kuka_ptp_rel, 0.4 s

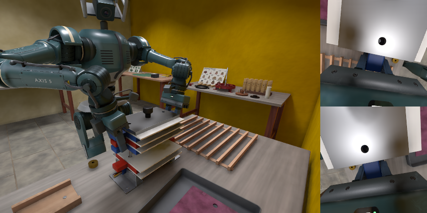R joints 70 59 -77 96 92 -78 -50, 470 -270 144, 0 26 -97, 99 -10 -2, 32. L joints 74 13 -81 78 82 -79 -33, 493 -35 144, -3 -26 -97, -100 10 0, 32. Torso joints 468. Base. Camera 828 -519 406, -59 74 -31, 78 63 2

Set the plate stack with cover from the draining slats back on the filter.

R: PTP_REL {A1 -3.12, A2 -1.54, A3 -1.46, A4 -2.87, A5 -1.64, A6 3.78, A7 -1.80}
R: GRIP(0.3)
L: PTP_REL {A1 -2.43, A2 -1.14, A3 -2.24, A4 -3.29, A5 -1.20, A6 3.45, A7 -1.97}
L: GRIP(0.3)
